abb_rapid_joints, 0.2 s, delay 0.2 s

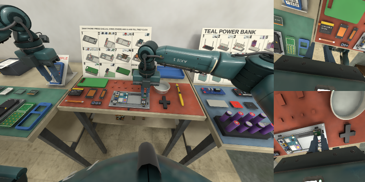R joints 92 14 -90 85 -88 90 -108, 470 -5 36, 0 0 -100, 0 -100 0, 11. L joints 101 69 -84 97 -84 106 -151, 436 388 132, -1 0 -100, 0 -100 0, 31. Torso joints 306. Base. Camera 112 7 387, 73 6 -68, 8 -100 0
T_ROB_R: MoveAbsJ [92.4,13.8,-90.3,85.3,-87.7,90.2,-108.4], vmax, fine, tool0;
T_ROB_R: g_MoveTo 11.4;
T_ROB_L: MoveAbsJ [101.1,69.0,-83.7,97.3,-83.6,106.4,-150.5], vmax, fine, tool0;
T_ROB_L: g_MoveTo 31.4;
Set_torso [306.2];
Set_base [0.0,0.0,0.0];

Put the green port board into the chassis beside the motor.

T_ROB_R: MoveAbsJ [91.9,13.8,-90.7,85.3,-88.1,89.7,-108.5], vmax, fine, tool0;
T_ROB_R: g_MoveTo 9.6;
Set_base [0.0,-0.2,0.0];
